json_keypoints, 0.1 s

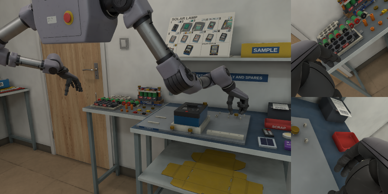R 479 -563 103, 0 1 -100, 64 -77 -1, 34, tips 15 22 124, 23 72 126, 5 72 125, -11 40 66, -27 38 60. L 275 360 178, 0 0 -100, -100 0 0, 96, tips 15 12 123, 26 -105 124, 5 -106 125, -16 -106 122, -40 -102 103. Base. Camera -676 -678 451, 85 47 -23, 48 -88 -3
{"right": {"points": [479.4, -563.2, 223.1, 461.7, -541.5, 103.3, 496.3, -583.6, 103.0], "thumb": [14.8, 22.2, 124.1], "index": [22.7, 71.7, 125.6], "middle": [5.0, 71.7, 125.4], "ring": [-11.3, 39.7, 65.7], "little": [-27.1, 37.9, 59.6]}, "left": {"points": [274.7, 360.0, 298.2, 216.7, 359.9, 178.2, 332.7, 359.9, 178.2], "thumb": [15.0, 12.0, 123.1], "index": [25.9, -105.4, 124.4], "middle": [5.0, -106.2, 125.3], "ring": [-16.1, -106.4, 121.7], "little": [-39.7, -102.0, 103.2]}, "base": [0.0, 0.0, 0.000]}

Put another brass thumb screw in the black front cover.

{"right": {"points": [466.1, -613.6, 206.0, 448.6, -592.7, 86.1, 484.1, -633.7, 86.0], "thumb": [14.9, 22.7, 124.1], "index": [22.4, 71.8, 125.6], "middle": [5.0, 71.7, 125.3], "ring": [-11.5, 39.6, 64.9], "little": [-27.2, 38.0, 59.6]}, "left": {"points": [274.6, 359.8, 298.2, 216.5, 359.7, 178.2, 332.5, 359.8, 178.2], "thumb": [15.0, 11.9, 123.1]}, "base": [-0.1, 0.1, 0.000]}
